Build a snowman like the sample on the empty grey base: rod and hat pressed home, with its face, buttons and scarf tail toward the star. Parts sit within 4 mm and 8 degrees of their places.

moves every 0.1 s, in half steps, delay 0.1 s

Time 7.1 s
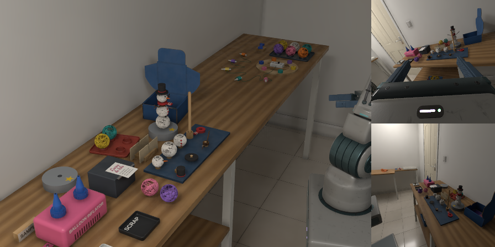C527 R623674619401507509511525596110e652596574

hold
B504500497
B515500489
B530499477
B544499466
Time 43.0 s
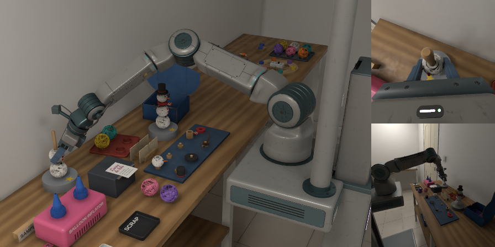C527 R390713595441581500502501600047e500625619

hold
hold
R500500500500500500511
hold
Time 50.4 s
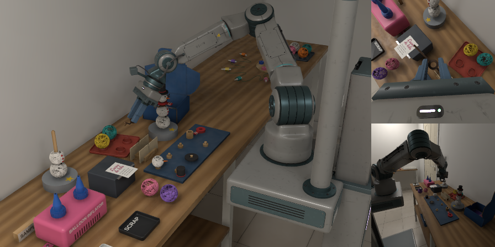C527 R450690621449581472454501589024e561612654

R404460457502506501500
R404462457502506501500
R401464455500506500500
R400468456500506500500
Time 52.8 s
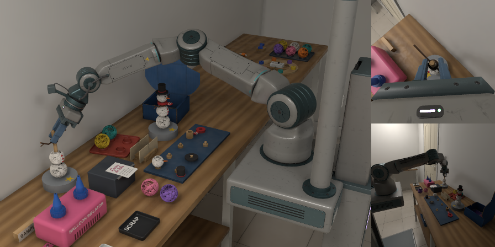C527 R390697595446581477462501593024e505628627

R500532500
R500514500
hold
hold
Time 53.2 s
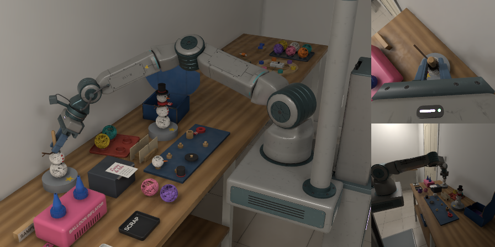C527 R390704594446581477462501593024e504632627

R500502500500500500511
hold
hold
R500498500
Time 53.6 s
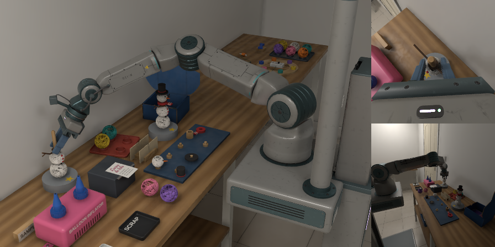C527 R390705594446581478462500593035e504632627

R502484501
R500460500
R503434502500502500500
R510410507500506500500
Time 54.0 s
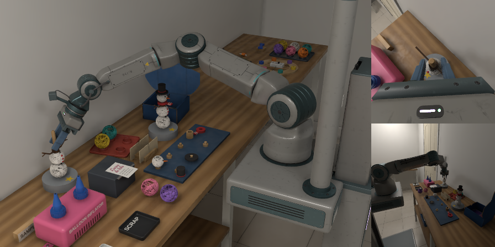C527 R390699594446581477462501593035e504630627

R527406517500512500519
R549416532500522500500
R567440543500530500500
R577466550500536500500
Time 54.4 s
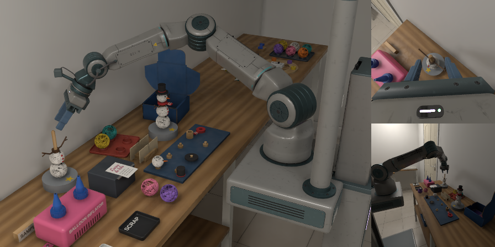C527 R397681599443581485474500597054e512615628

R581492552498538499500
R581506555498538499500
R583514556500538500500
R583520556500538500500
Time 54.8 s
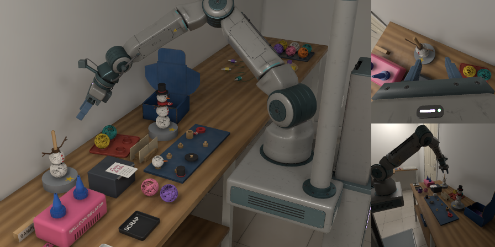C527 R414679611441581501502500600054e526596626

R582522553500538500500
R582524553500538500500
R582522553500538500500
R584522554500538500500e518468464
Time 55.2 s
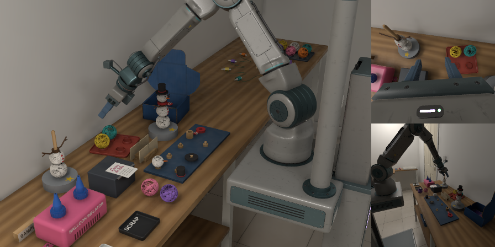C527 R432684622443580518529500596054e532581613

R586524555501540498500
R586524555500540500500
R584524554500538500500
R585522553500538500500
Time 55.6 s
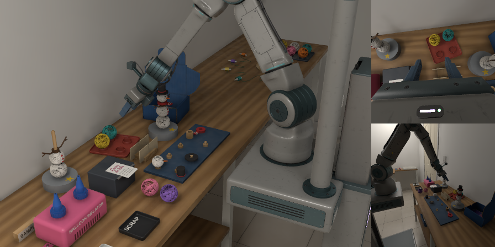C527 R450689634450580533555500584054e537576609

R587522554500538500500
R587522554500538500500
R587522554500538500500
R585522553500538500500
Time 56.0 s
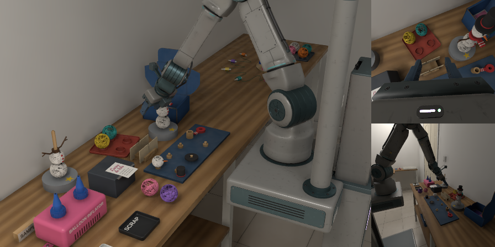C527 R468693645460580546575500566054e542575612

R586524551500538500500
R588524552501538498500
R588524552501538498500
R587524554500540500500
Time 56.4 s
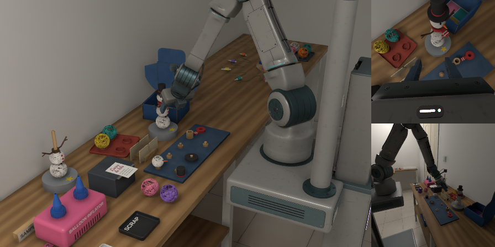C527 R487698656474579555591500542054e546576616

R585530553500538500500
R586538555500538500500
R579548558501536498500
R570560562501534498500
